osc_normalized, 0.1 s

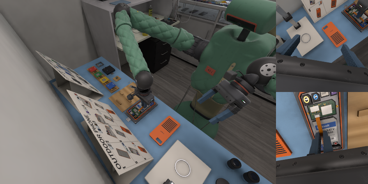R 626 -167 865, 0 0 -100, 5 -100 0, 8. L 553 114 1066, 62 -27 -73, -65 -70 -29, 110. Base. Camera 914 156 1483, -40 -52 -75, -77 64 -4

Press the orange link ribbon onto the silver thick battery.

[-0.003, -0.002, -0.004, 0.000, 0.000, 0.000, 0.90, 0.000, 0.000, 0.000, 0.000, 0.000, 0.000, -1.00, 0.000, 0.000, 0.000]
